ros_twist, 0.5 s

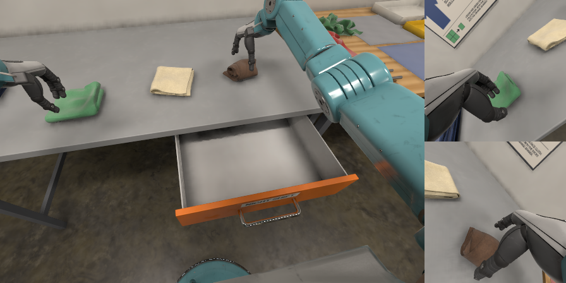R 770 -245 887, 2 1 -100, 97 24 2, 96, tips 15 -13 122, 21 102 125, 4 107 125. L 617 306 923, 7 0 -100, -100 1 -7, 36, tips 15 -22 124, 21 -72 125, 4 -72 126. Base. Head -12 54. Camera 187 -15 1242, 57 -12 -81, -20 -98 0

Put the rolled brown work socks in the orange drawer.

right_twist: {linear: {x: 0.001, y: 0.000, z: -0.078}, angular: {x: -0.01, y: 0.03, z: 0.00}}
right_gripper: {position: 0.096}
right_thumb: {thumb_x: 0.000, thumb_y: 0.000, thumb_z: 0.000}
right_index: {index_x: 0.000, index_y: 0.000, index_z: 0.000}
right_middle: {middle_x: 0.000, middle_y: 0.000, middle_z: 0.000}
left_twist: {linear: {x: 0.000, y: 0.000, z: 0.000}, angular: {x: 0.00, y: 0.00, z: 0.00}}
left_gripper: {position: 0.036}
left_thumb: {thumb_x: 0.000, thumb_y: 0.000, thumb_z: 0.000}
left_index: {index_x: 0.000, index_y: 0.000, index_z: 0.000}
left_middle: {middle_x: 0.000, middle_y: 0.000, middle_z: 0.000}
cmd_vel: {linear: {x: 0.000, y: 0.000}, angular: {z: 0.000}}
head: {pan: 0.00, tilt: 0.00}
